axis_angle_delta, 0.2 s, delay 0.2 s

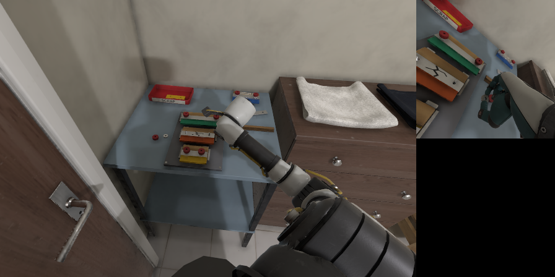R 445 -494 58, 0 0 -100, 70 -72 0, 6, tips 17 31 107, 18 61 108, 6 43 68, -10 41 60, -21 40 55. Base. Head -39 44. Camera 67 -58 611, 53 -45 -72, -63 -77 2

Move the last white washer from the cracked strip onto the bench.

position: -0.8 -0.6 -4.7; rotation: 0.95 -0.25 0.18 0.1; gripper: 0.3; thumb: 0.0 0.2 -0.1; index: 0.1 -0.4 -0.2; middle: 0.0 0.0 0.1; ring: 0.0 0.0 0.0; little: 0.0 0.0 0.0
base: 0.0 0.0 0.0
head: 0.1 0.0
